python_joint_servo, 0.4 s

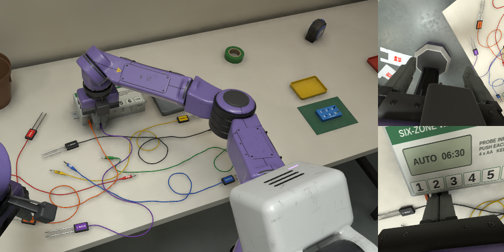R joints 71 61 110 67 46 108 14, 560 -492 24, -1 1 -100, -71 -71 0, 6. L joints 126 5 72 74 94 106 -151, 486 -41 248, 0 0 -100, 0 -100 0, 94. Torso joints 693. Camera 152 204 1007, 15 -62 -77, -92 -36 12
right.servo_j([1.232, 1.072, 1.916, 1.164, 0.811, 1.888, 0.246])
right.gripper.move(0.006)
left.servo_j([2.194, 0.090, 1.254, 1.295, 1.643, 1.859, -2.642])
left.gripper.move(0.094)
torso.move(0.693)

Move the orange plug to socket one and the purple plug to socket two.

right.servo_j([1.233, 1.068, 1.916, 1.155, 0.808, 1.877, 0.245])
right.gripper.move(0.000)
left.servo_j([2.191, 0.083, 1.251, 1.284, 1.643, 1.861, -2.647])
